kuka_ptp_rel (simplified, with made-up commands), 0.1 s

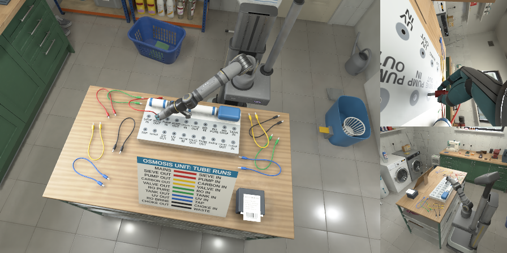R joints 17 40 -32 77 -41 22 30, 476 -462 75, -25 -57 -79, 75 -63 21, 1, tips 5 30 104, 15 47 106, 5 38 53. Torso joints 466. Base. Camera 1070 -220 1191, -45 -5 -89, -15 99 2

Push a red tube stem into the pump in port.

GRIP(0.0)
